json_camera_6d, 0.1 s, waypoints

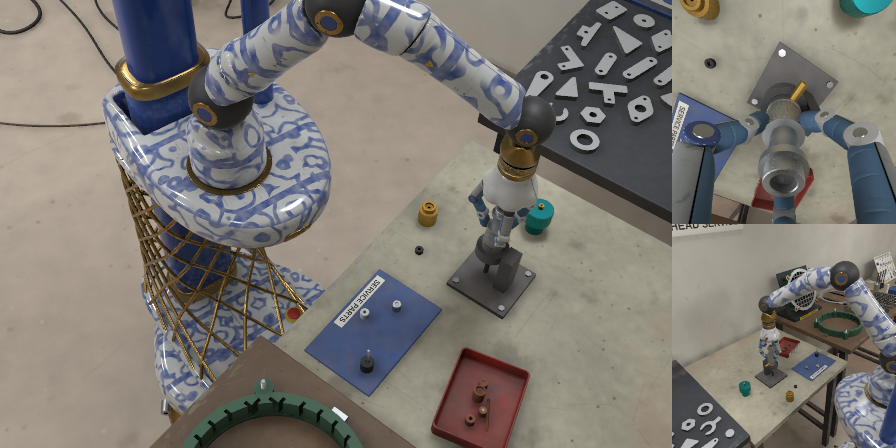R 278 5 1366, -2 62 79, 80 48 -35, 30, tips 0 -23 146, 20 11 146, -19 12 146. Base. Camera 1213, 2 -62 -78
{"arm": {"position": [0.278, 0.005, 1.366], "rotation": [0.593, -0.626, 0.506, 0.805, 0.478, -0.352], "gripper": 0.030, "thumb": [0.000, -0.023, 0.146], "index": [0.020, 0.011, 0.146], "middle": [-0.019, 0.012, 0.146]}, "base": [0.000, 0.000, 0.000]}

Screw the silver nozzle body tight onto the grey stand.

{"arm": {"position": [0.278, 0.003, 1.367], "rotation": [0.890, -0.345, 0.298, 0.455, 0.709, -0.539], "gripper": 0.016, "thumb": [0.000, 0.005, 0.131], "index": [-0.012, -0.007, 0.123], "middle": [0.011, -0.007, 0.124]}, "base": [0.000, 0.000, 0.000]}
